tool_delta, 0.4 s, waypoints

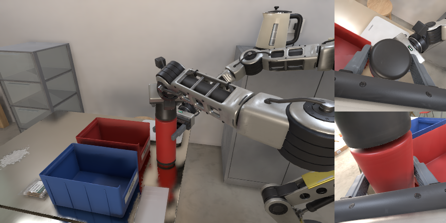R -10 389 587, -59 17 -79, -80 0 60, 73. L -5 277 599, -8 66 75, 99 0 11, 73. Camera 523, 0 46 89, 100 0 0

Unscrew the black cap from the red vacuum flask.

R499499501503500500490 L491503511486499513490
